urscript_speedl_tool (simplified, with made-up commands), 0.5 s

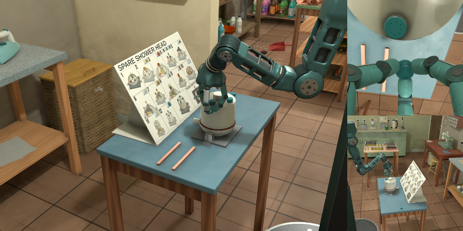R 110 609 1153, 0 100 0, 62 0 -79, 16, tips 0 -17 151, 14 8 151, -14 8 152. Base. Camera 766, -1 48 88, 100 2 0

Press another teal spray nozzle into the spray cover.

speedl(in_tool([0.113, -0.150, -0.059, 0.00, 0.00, -0.26]), a=5)
rq_move(254)
set_thumb([0.000, 0.000, 0.000])
set_index([0.002, -0.002, 0.002])
set_middle([0.000, -0.004, 0.000])
set_base([0.000, 0.000, 0.000])
